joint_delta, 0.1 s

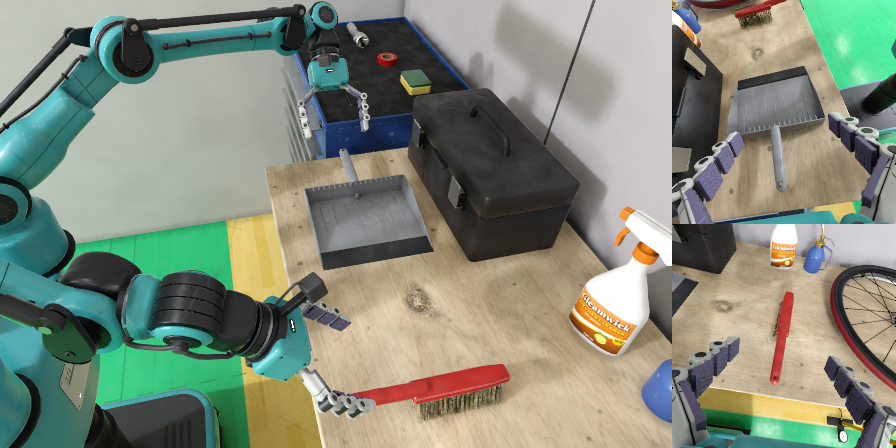R joints 16 5 129 16 46 -22, 590 -287 172, 73 -1 -69, -1 -100 0, 116. L joints 23 58 98 41 105 73, 700 287 157, 0 -68 -73, -100 0 0, 116. Torso joints 155. Camera 483 -621 758, 17 71 -68, 97 -23 0

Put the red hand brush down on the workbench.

done
